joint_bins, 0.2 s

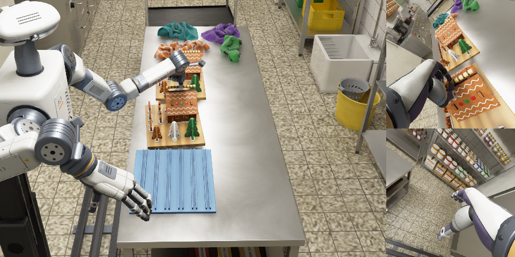R joints 52 117 -26 108 113 -74 5, 365 -507 1430, 0 0 -100, 100 0 0, 96, tips 15 -12 123, 21 106 124, 4 106 125, -13 107 122, -28 104 102. L joints 25 30 22 72 -18 -91 61, 484 665 1027, 0 0 -100, 10 -99 0, 2, tips 18 -34 106, 19 -57 108, 6 -45 64, -10 -41 57, -22 -41 52. Torso joints 898. Base. Camera 511 -1254 2189, 1 81 -59, 100 -1 1

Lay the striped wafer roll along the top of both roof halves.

128 128 128 128 128 128 128 255 128 128 128 128 128 128 128 128 128 128 128 128 128 128 128 128 128 128 123 128 132 130 0 128 128 128 128 128 128 128 128 128 128 128 128 128 128 128 128 128 128 128
